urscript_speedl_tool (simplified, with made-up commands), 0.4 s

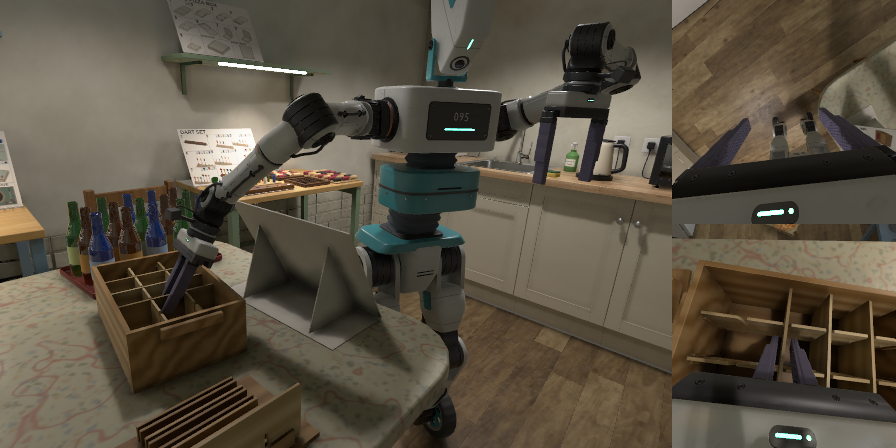R -361 437 790, -39 86 -32, -63 0 78, 22. L 477 122 813, 0 100 0, -92 0 -40, 128. Base. Camera 1250, 1 28 96, 100 -4 0

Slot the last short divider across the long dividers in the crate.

right: speedl(in_tool([0.010, -0.001, -0.017, 0.00, 0.00, 0.00]), a=5)
right: rq_move(210)
left: speedl(in_tool([0.000, 0.000, 0.000, 0.00, 0.00, 0.00]), a=5)
left: rq_move(0)
set_base([0.000, 0.000, 0.000])
